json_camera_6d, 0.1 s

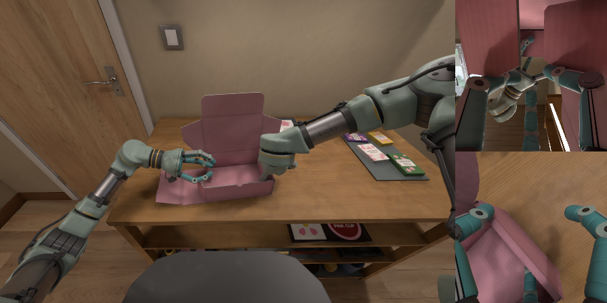R 160 50 633, 20 24 95, 41 86 -30, 97, tips 0 -60 146, 48 28 146, -48 25 147. L -60 53 587, 96 18 20, -16 -21 96, 34, tips 0 27 146, 14 -16 145, -24 -14 146. Base. Head -1 42. Camera 526, 0 -74 -67
{"right": {"position": [0.160, 0.050, 0.633], "rotation": [0.889, -0.452, -0.070, 0.413, 0.860, -0.300], "gripper": 0.097, "thumb": [0.000, -0.060, 0.146], "index": [0.048, 0.028, 0.146], "middle": [-0.048, 0.025, 0.147]}, "left": {"position": [-0.060, 0.053, 0.587], "rotation": [-0.213, 0.961, 0.176, -0.158, -0.211, 0.965], "gripper": 0.034, "thumb": [0.000, 0.027, 0.146], "index": [0.014, -0.016, 0.145], "middle": [-0.024, -0.014, 0.146]}, "base": [0.000, 0.000, 0.000], "head": [-0.011, 0.733]}

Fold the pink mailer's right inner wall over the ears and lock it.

{"right": {"position": [0.160, 0.067, 0.644], "rotation": [0.862, -0.505, -0.038, 0.461, 0.813, -0.357], "gripper": 0.083, "thumb": [0.000, -0.055, 0.147], "index": [0.048, 0.028, 0.146], "middle": [-0.041, 0.033, 0.147]}, "left": {"position": [-0.058, 0.058, 0.591], "rotation": [-0.206, 0.962, 0.180, -0.157, -0.215, 0.964], "gripper": 0.038, "thumb": [0.000, 0.027, 0.146], "index": [0.024, -0.014, 0.147], "middle": [-0.024, -0.014, 0.146]}, "base": [0.000, 0.000, 0.000], "head": [-0.013, 0.731]}
